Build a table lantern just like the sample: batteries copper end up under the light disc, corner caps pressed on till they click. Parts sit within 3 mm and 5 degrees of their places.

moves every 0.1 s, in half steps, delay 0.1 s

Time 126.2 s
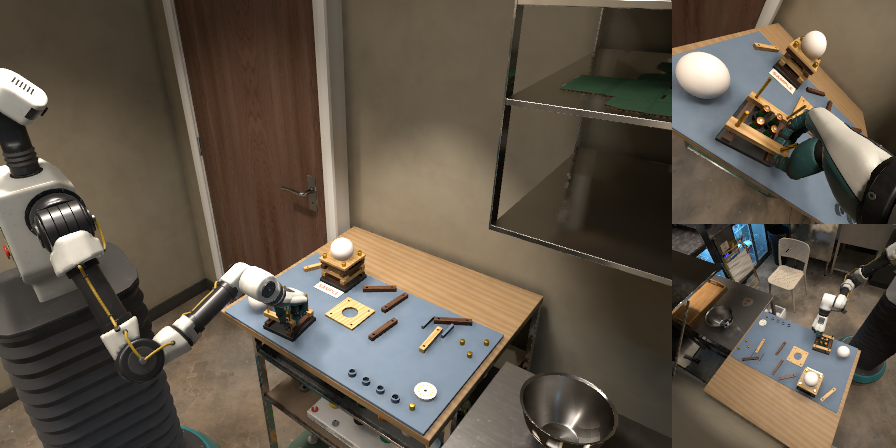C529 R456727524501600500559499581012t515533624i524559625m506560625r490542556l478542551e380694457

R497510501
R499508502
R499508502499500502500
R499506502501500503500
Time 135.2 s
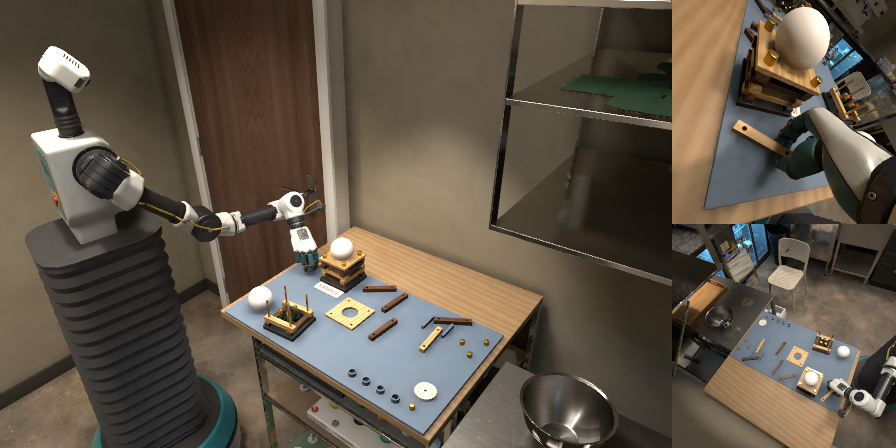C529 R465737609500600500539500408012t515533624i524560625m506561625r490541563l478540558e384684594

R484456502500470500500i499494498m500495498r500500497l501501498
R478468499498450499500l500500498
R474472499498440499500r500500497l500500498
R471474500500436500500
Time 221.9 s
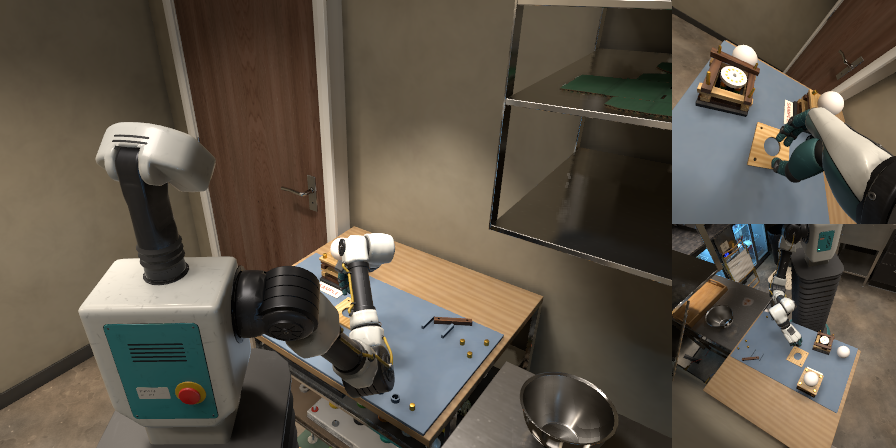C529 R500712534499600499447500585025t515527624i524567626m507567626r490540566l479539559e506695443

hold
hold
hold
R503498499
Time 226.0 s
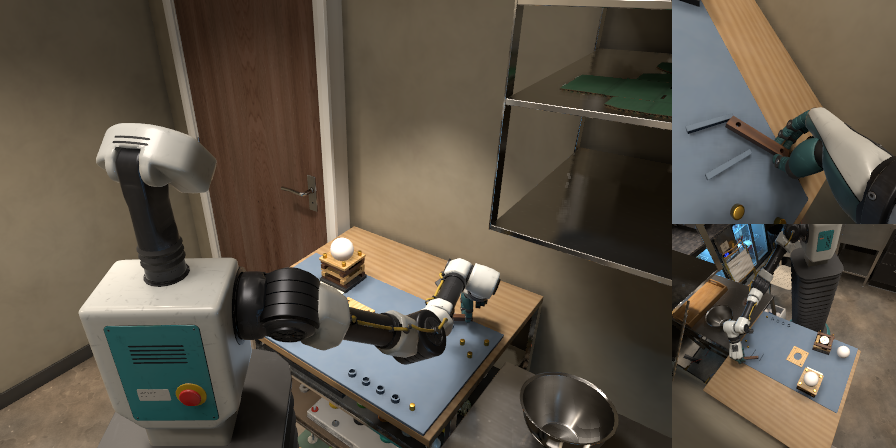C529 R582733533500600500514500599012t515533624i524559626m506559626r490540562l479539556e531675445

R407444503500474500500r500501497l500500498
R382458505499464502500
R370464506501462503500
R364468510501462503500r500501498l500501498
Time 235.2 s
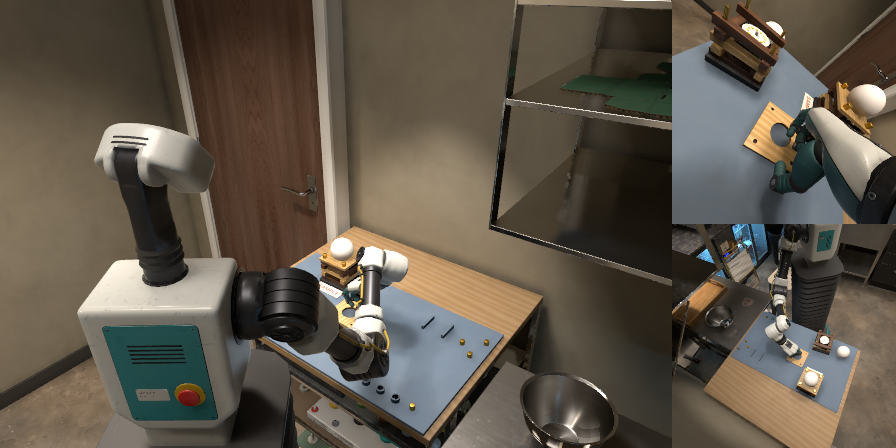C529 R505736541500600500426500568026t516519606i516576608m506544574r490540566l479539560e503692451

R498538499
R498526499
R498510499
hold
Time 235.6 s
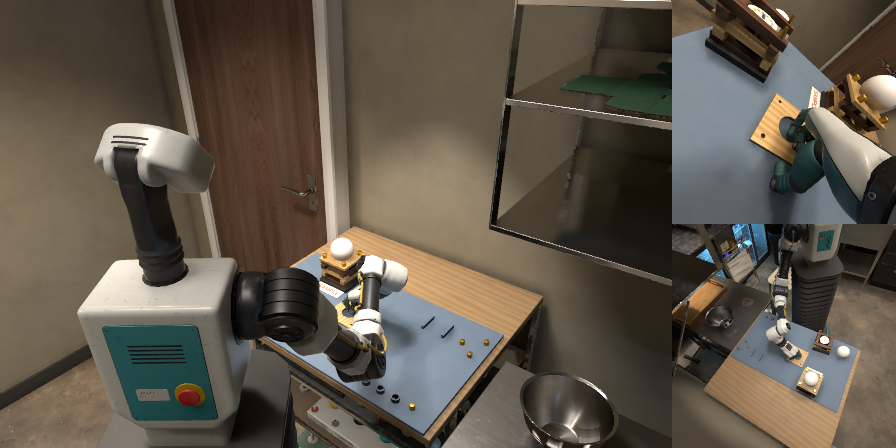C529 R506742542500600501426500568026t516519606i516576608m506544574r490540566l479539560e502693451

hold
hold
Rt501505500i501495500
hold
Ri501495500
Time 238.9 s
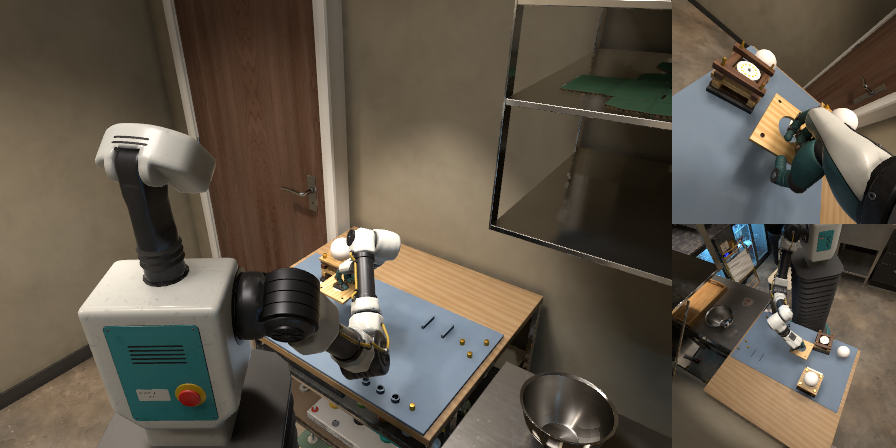C529 R495713539500600500424500565014t518526607i518566608m507545563r490543556l478542551e499693453

R362466472500488500500
R370476473500488500500
R384494475499490502500
R417516481497492501500
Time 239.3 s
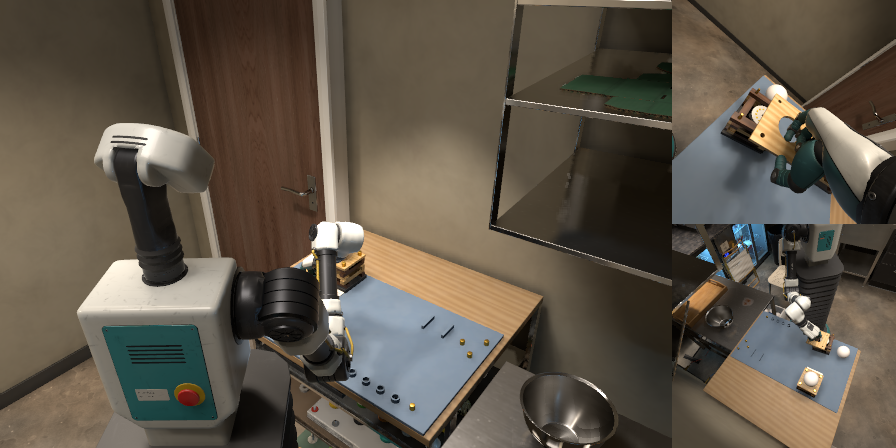C529 R472708535500600501420500560014t518526607i518566608m507545563r490543556l478542551e481697454

R455538489
R485538495
R499522497
hold
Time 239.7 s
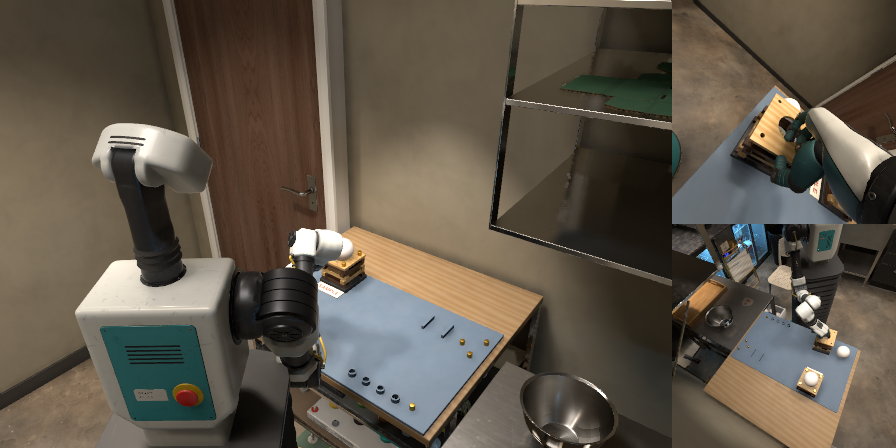C529 R461714533500600499418500557014t518526607i518566608m507545563r490543556l478542551e469698452

hold
R496496498
hold
hold
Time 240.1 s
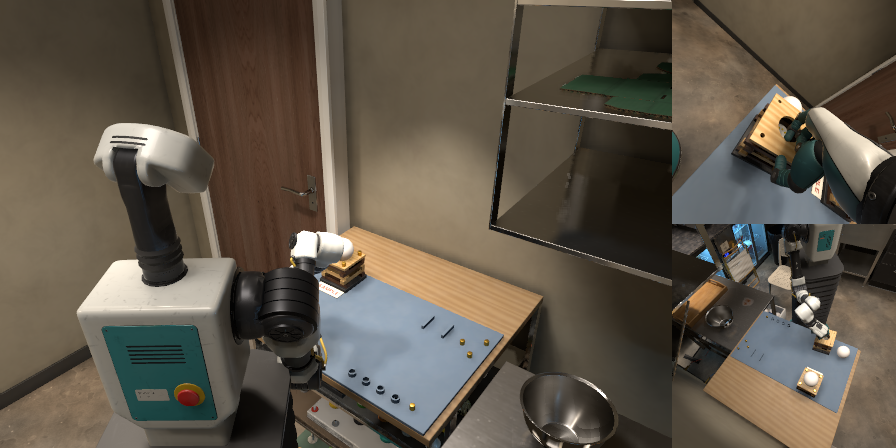C529 R462715533500600499418500557014t518526607i518566608m507545563r490543556l478542551e469699452

R498498499
R498504499
R498506499
R498508499
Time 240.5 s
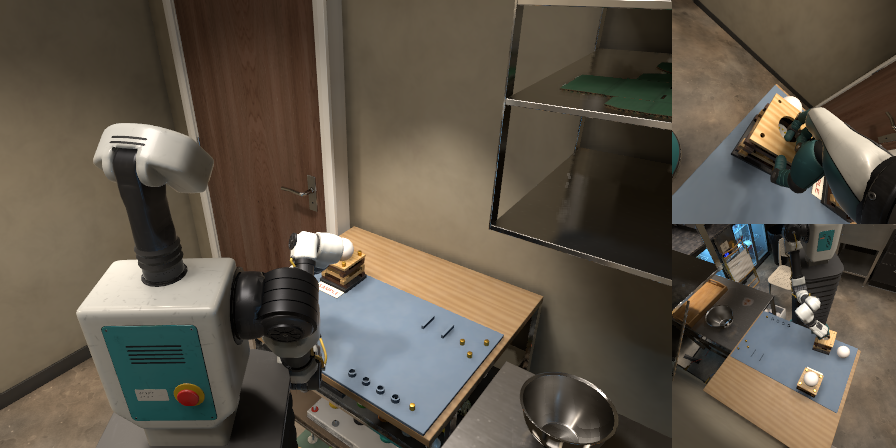C529 R462716533500600499418500557014t518526607i518566608m507545563r490543556l478542551e469699451

R498508499
R499508497
R497508497
R497508497
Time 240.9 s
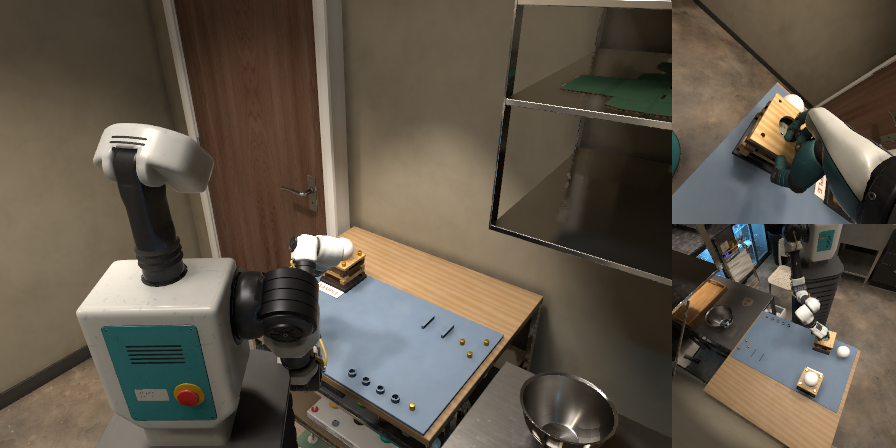C529 R462718533500600499418500557014t518526607i518566608m507545563r490543556l478542551e469699451

R496508498
R498508499
R498508499
R499508497
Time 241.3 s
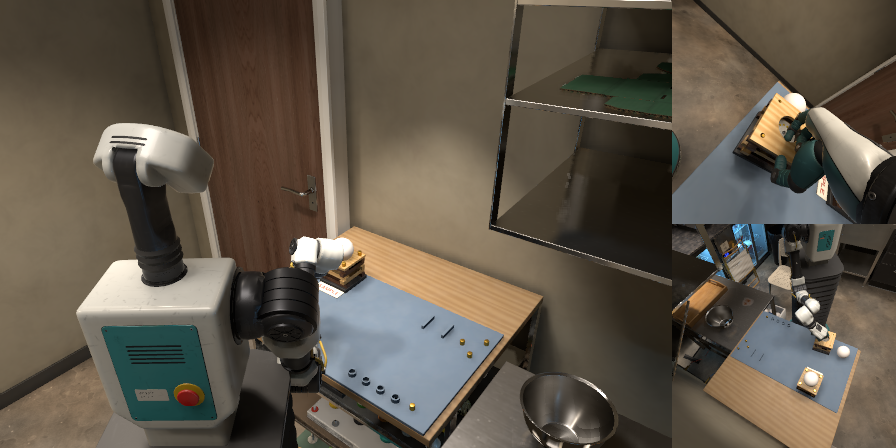C529 R462720533500600499418500557014t517526607i518566608m507545563r490543556l478542551e469699450

R499504497
hold
R498498499
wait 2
Rt500504498i500495498
Rt500499500i500499500
R498496499t500498500i500502500
Rt500495501i500504500
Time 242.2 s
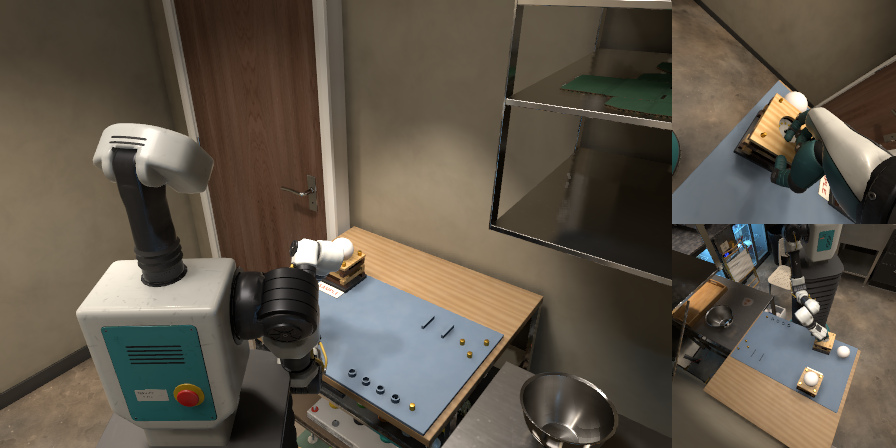C529 R462721533500600499418500557014t517526607i517566608m507545563r490543556l478542551e469700450

Rt499494501i499507499m500499503r500499502l500499501
Rt499496500m500499506r501496504l501498505
Rt499499499i499503500r500499505l500499504
Rt500501499m500500506r500499503l501498504
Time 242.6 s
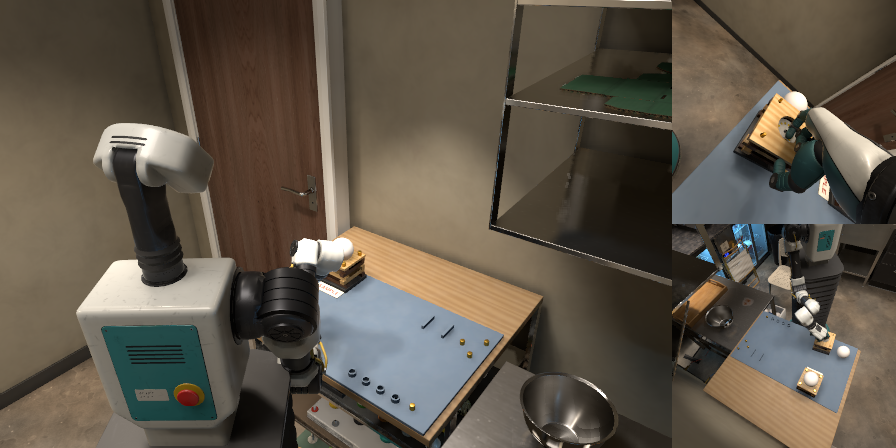C529 R462721533500600499418500557023t517520607i517572608m507544566r490542557l478540552e469700450

Rm500500506r500501505l500499504
R496494498i500499500l501499504
R496482498l500501503
R498462499r500500502l501500502
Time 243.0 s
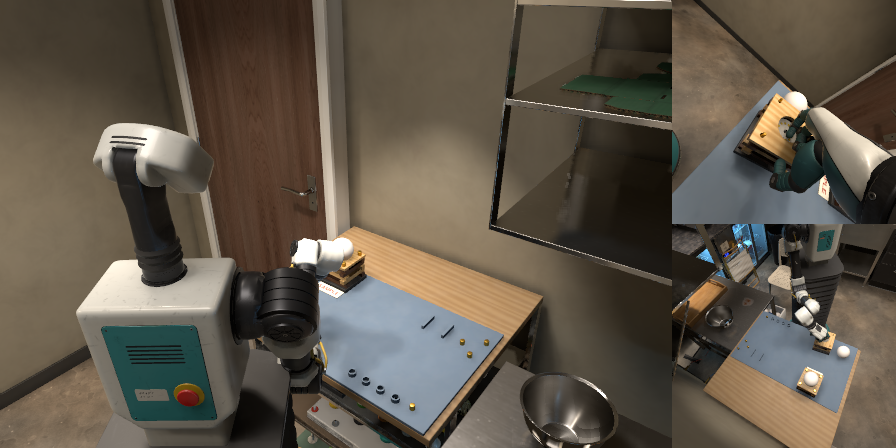C529 R462721533500600499418500557022t517521606i516573608m507543573r490541563l478539558e469700450

R498448499l500500501
R499444497r500499501
R497456497r500499501
R497476497
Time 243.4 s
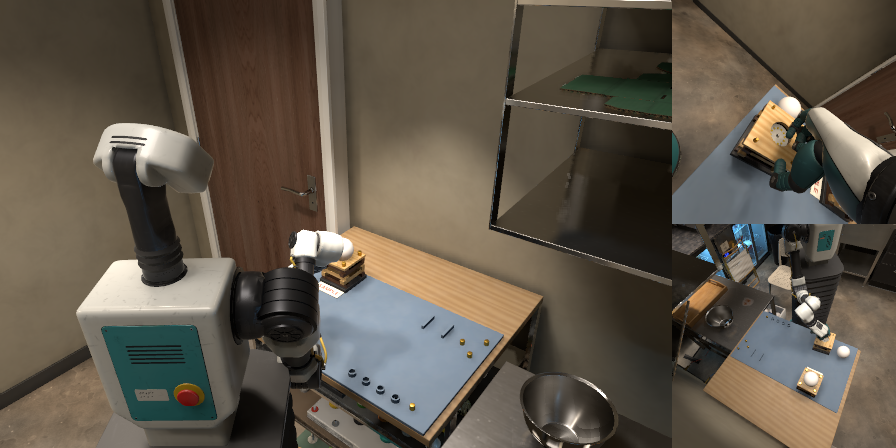C529 R462713533500600500418500557022t517521606i517572608m507544574r490541565l479539560e469698453

hold
R498496499
hold
hold
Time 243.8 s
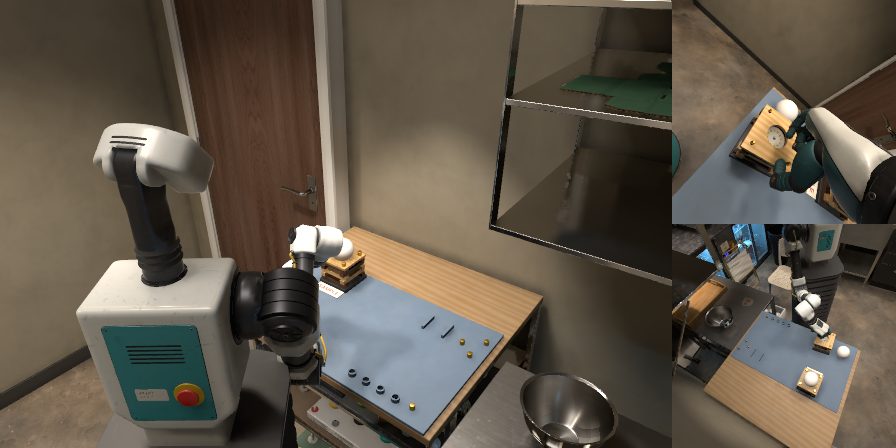C529 R462710533500600499418500557022t517521606i517572608m507544574r490540566l478539560e469697454

Rt500498504i500504506m499500505
Rt501490513i501514514m498505523
Rt501478517i503525516m498528544
Rt501471512i506524510m501552544
Rt500476504i506516502m503552527
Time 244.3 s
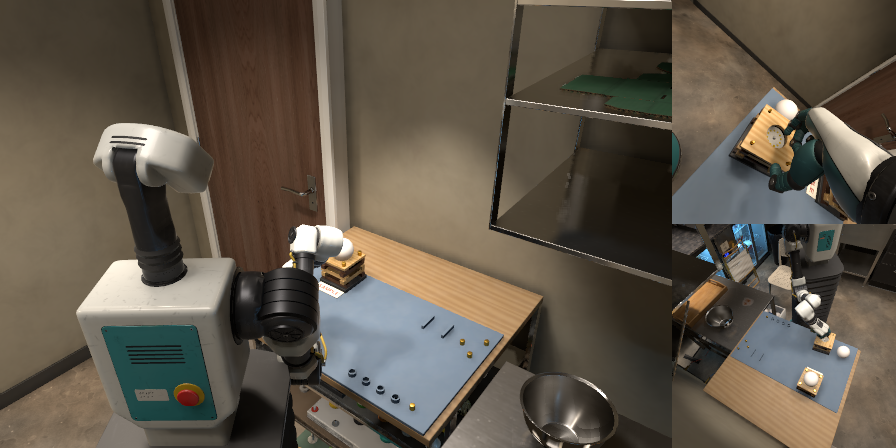C529 R462710533500600499418500557054t518506622i519594624m505556609r490540566l478539560e469697454

Rt497488499m501537507
Rt497496499i502504499m500518500
hold
hold
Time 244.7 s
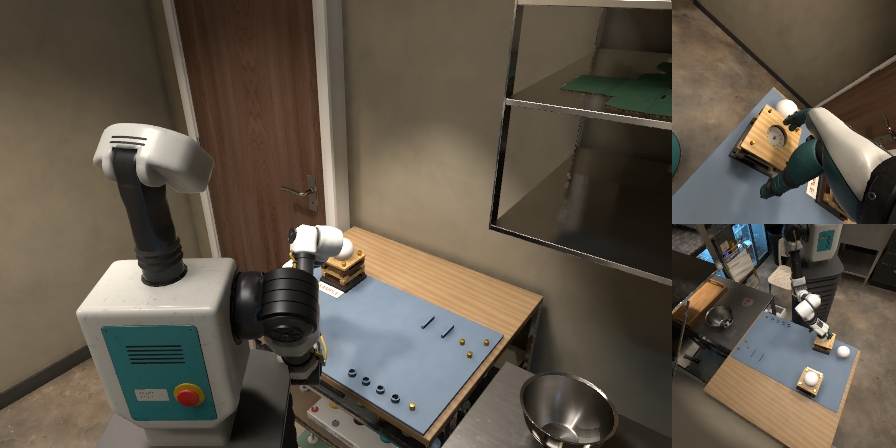C529 R462710533500600499418500557096t516489623i524605624m507603625r490540566l478539560e469697454

R499494497t500502501i500498501m500499500
R509480495t500511501i500484501m500488500
R522468494500506500500t500512501
R548474491500526500500t500513501i500488500m500488500
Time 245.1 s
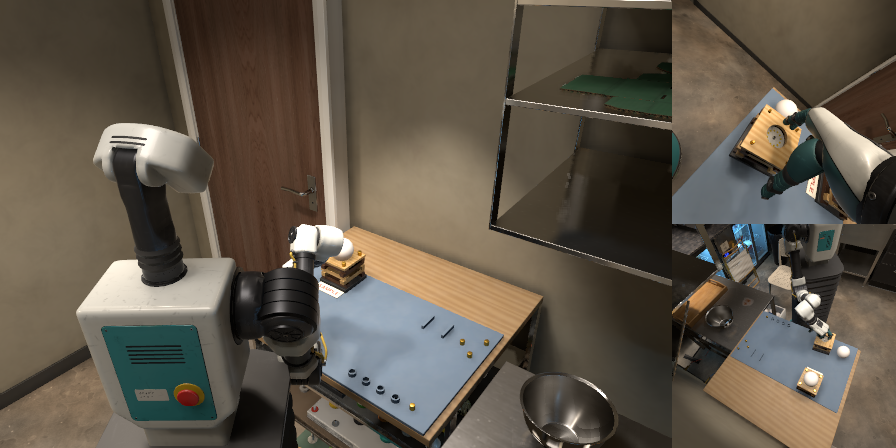C529 R462709533500600499418500557096t515490624i524601626m506603625r490540566l478539560e470697454

R567492486500548500500i500489500m500488500
R590508481500562500500i500487500m500488500
R602512477500566500500t500502498i500489500m500488500
R606514477500568500500t500507499i500488500m500488500
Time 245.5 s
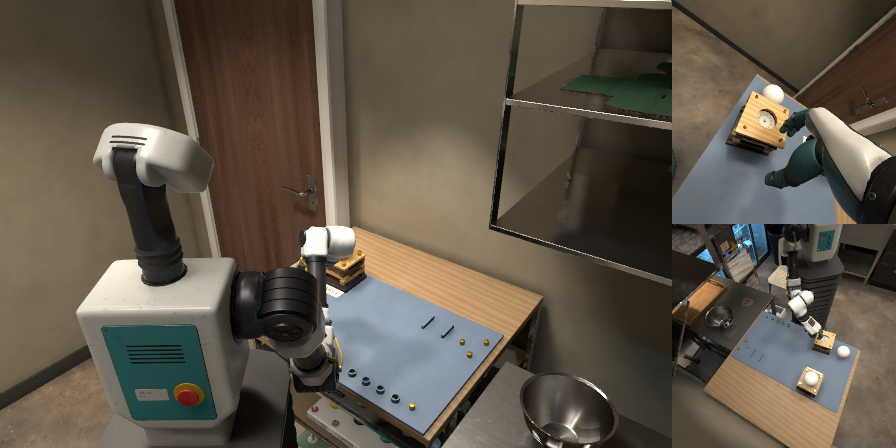C529 R475707531499600499436500577065t515504625i524582626m506586625r490540566l478539560e480700449

R606514477500568500500t500510500i500488500m500488500
R608514478501568498500t500511500i500489500m500488500
R608514478501566498500t500511500i500494500m500495500
R607514480501566498500t500511500m500494500
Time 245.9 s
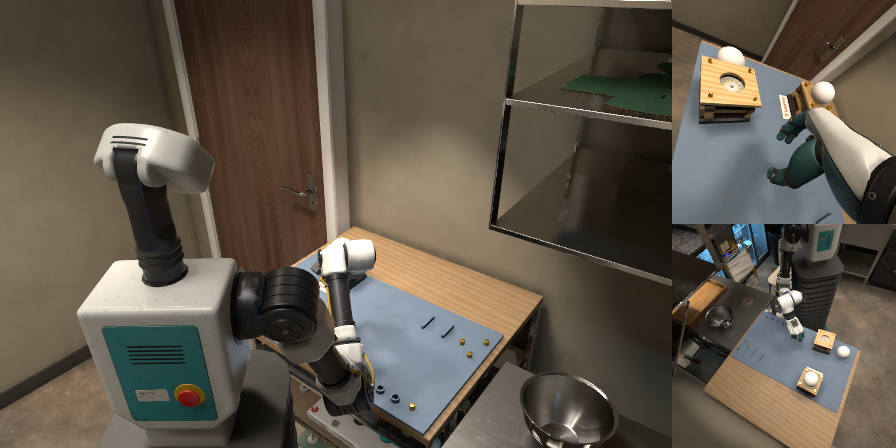C529 R496710526499600500476500597042t515513625i524568626m506571626r490540566l478539560e497701435

R607514480498568499500t500511500
R607514480498568499500t500502499i500498499m500497499
R607514480501568498500t500506499i500496499m500495499r500500498l501501498
R608514478501568498500t500502500i500499500m500499500r499500500l501500500
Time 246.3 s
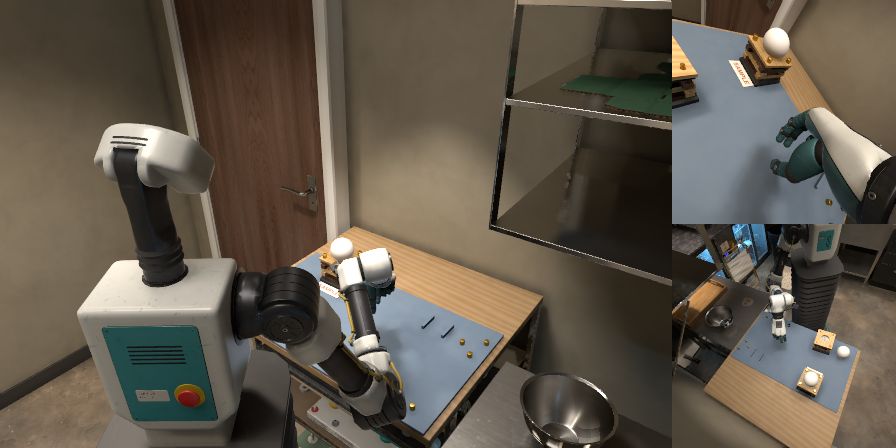C529 R517713522499600500521501598026t515525625i524565625m506566625r490540566l478539560e511698426

R606514479501566498500t500509499i500497500m500497499r500500499l500500499
R607514480498566499500t500502500i500502500m500502500r500500501l500500501
R607514480498568499500i500502500
R607514480498568499500
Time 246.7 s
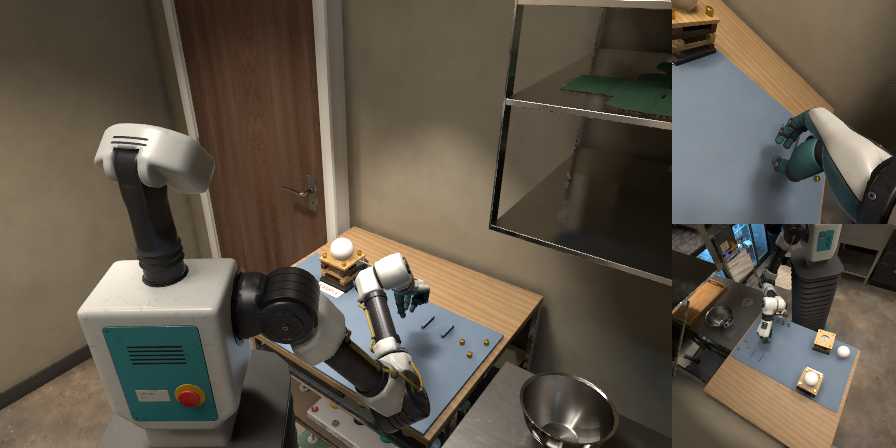C529 R542717518499600500566501575018t515530624i524563625m506564625r490540565l479539559e522691422

R607514480499568497500
R607514480499568497500
R603514480499564497500
R582524484499552497500
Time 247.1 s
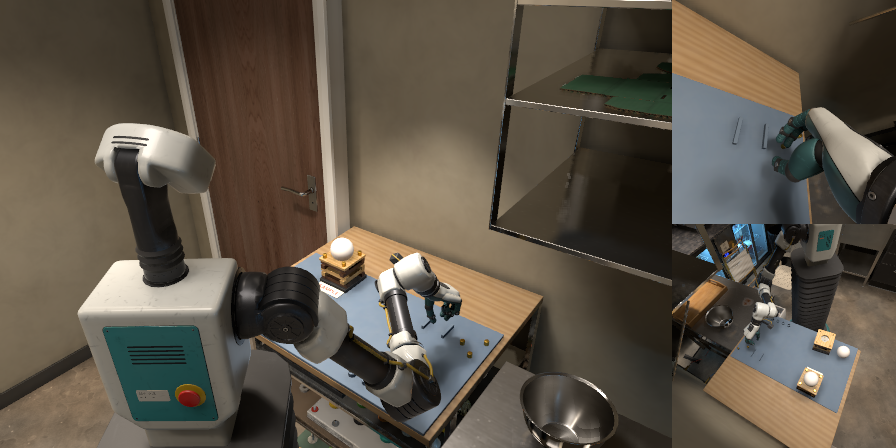C529 R561720514499600500590501543021t515529624i524565625m506565625r490540566l479539560e525688425

R558536488500538500500
R529548493500522500500
R511550496
R498532499
